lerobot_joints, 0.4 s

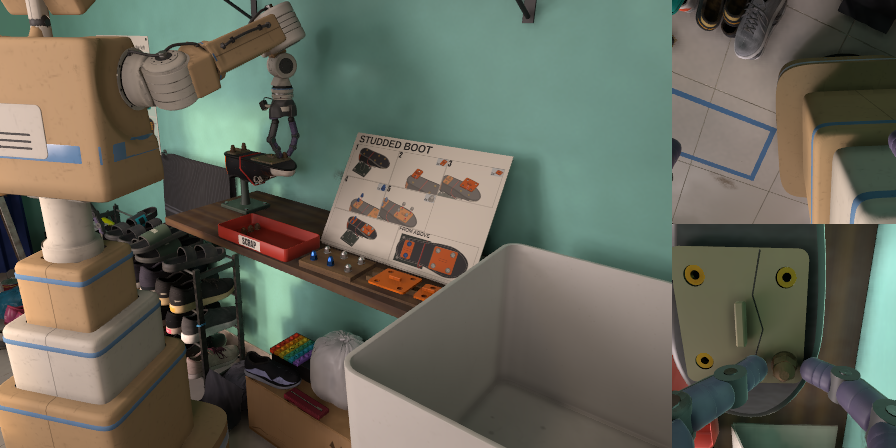R joints 117 33 -122 77 -77 25 157, 461 -348 941, -1 0 -100, 89 -45 0, 20, tips 0 -19 146, 0 18 147. L joints 3 16 -35 120 34 -115 94, 272 218 727, 0 0 -100, 0 -100 0, 126, tips 0 75 146, 0 -74 147. Torso joints 460. Base. Camera -911 -860 1269, 91 24 -35, 25 -97 0
{"right_j1.pos": 117.4, "right_j2.pos": 33.0, "right_j3.pos": -122.5, "right_j4.pos": 77.4, "right_j5.pos": -77.5, "right_j6.pos": 24.6, "right_j7.pos": 157.4, "right_grip.pos": 16, "right_thumb_x.pos": 0.0, "right_thumb_y.pos": -18.7, "right_thumb_z.pos": 145.9, "right_index_x.pos": 0.0, "right_index_y.pos": 18.1, "right_index_z.pos": 147.0, "left_j1.pos": 2.5, "left_j2.pos": 16.2, "left_j3.pos": -34.8, "left_j4.pos": 119.9, "left_j5.pos": 34.0, "left_j6.pos": -114.9, "left_j7.pos": 94.3, "left_grip.pos": 100, "left_thumb_x.pos": 0.0, "left_thumb_y.pos": 74.6, "left_thumb_z.pos": 146.0, "left_index_x.pos": 0.0, "left_index_y.pos": -74.1, "left_index_z.pos": 146.5, "t1.pos": 460.3, "forward.pos": 0.0, "left.pos": 0.0, "turn_left.pos": 0.0}

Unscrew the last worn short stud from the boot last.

{"right_j1.pos": 118.1, "right_j2.pos": 32.7, "right_j3.pos": -124.0, "right_j4.pos": 77.8, "right_j5.pos": -76.1, "right_j6.pos": 25.4, "right_j7.pos": 160.8, "right_grip.pos": 11, "right_thumb_x.pos": 0.0, "right_thumb_y.pos": -13.7, "right_thumb_z.pos": 145.9, "right_index_x.pos": 0.0, "right_index_y.pos": 12.1, "right_index_z.pos": 146.0, "left_j1.pos": 2.5, "left_j2.pos": 16.2, "left_j3.pos": -34.8, "left_j4.pos": 119.8, "left_j5.pos": 34.0, "left_j6.pos": -114.8, "left_j7.pos": 94.2, "left_grip.pos": 100, "left_thumb_x.pos": 0.0, "left_thumb_y.pos": 74.6, "left_thumb_z.pos": 146.0, "left_index_x.pos": 0.0, "left_index_y.pos": -74.1, "left_index_z.pos": 146.5, "t1.pos": 460.7, "forward.pos": 0.0, "left.pos": 0.0, "turn_left.pos": 0.0}
